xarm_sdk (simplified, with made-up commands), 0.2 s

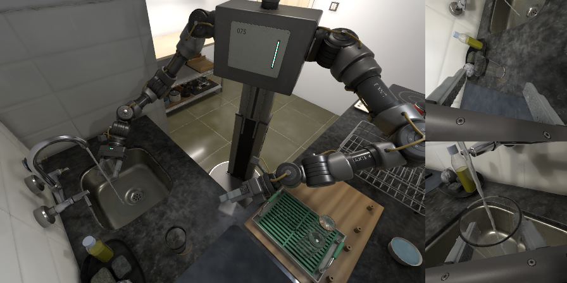R 658 -401 943, 85 36 -38, 39 -92 -1, 59. L 568 119 1045, 49 -70 -52, -56 20 -80, 90. Base. Camera 876 198 1637, -63 -31 -72, -46 89 3
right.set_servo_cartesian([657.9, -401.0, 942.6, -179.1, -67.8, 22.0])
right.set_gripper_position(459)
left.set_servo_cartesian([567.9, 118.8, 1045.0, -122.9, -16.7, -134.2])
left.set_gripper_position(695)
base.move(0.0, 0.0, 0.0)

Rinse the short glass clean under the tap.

right.set_servo_cartesian([686.3, -384.1, 942.7, -179.6, -67.6, 23.4])
right.set_gripper_position(385)
left.set_servo_cartesian([576.2, 62.5, 1017.1, -110.8, -25.8, -137.8])
